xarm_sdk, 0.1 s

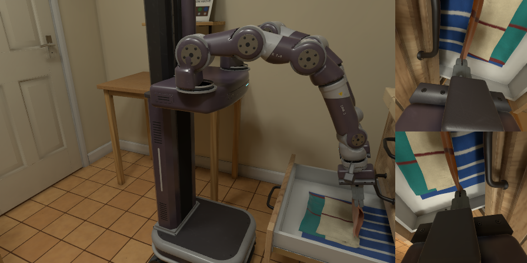R 580 -92 625, 26 0 -96, 96 0 26, 2. L 583 90 626, 27 0 -96, -96 2 -27, 2. Base. Camera 438 -946 1167, -41 83 -38, 90 44 -2
right.set_servo_cartesian([579.8, -92.4, 624.5, 164.8, 0.1, 90.0])
right.set_gripper_position(18)
left.set_servo_cartesian([582.6, 90.4, 625.9, -164.4, 0.3, -90.8])
left.set_gripper_position(17)
base.move(0.0, 0.0, 0.0)

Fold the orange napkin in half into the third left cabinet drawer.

right.set_servo_cartesian([579.1, -92.4, 618.3, 164.8, 0.1, 90.0])
right.set_gripper_position(11)
left.set_servo_cartesian([582.0, 90.4, 619.8, -164.4, 0.3, -90.6])
left.set_gripper_position(2)
base.move(-0.1, 0.0, 0.0)
